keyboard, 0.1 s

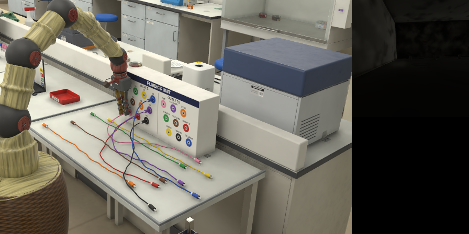R -206 814 1944, 10 99 10, 68 0 -73, 12. Base. Camera 889, 2 39 92, 100 -4 0

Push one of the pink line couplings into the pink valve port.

> x12
